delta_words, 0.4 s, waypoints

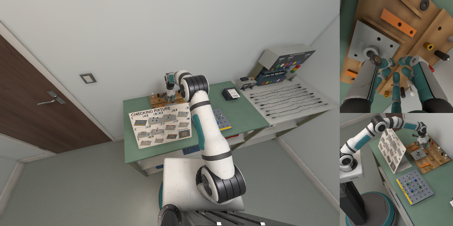R -2 771 718, -3 100 9, 14 -8 99, 27, tips 0 -21 146, 21 -7 147, 13 17 146, -13 18 147, -21 -7 147. Base. Camera 860, 0 81 59, 100 0 0

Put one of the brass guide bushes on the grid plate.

R left 93 down 10 away 40 tipaway 0 open 1t500500500i500500500m500500500r500500500l500500499
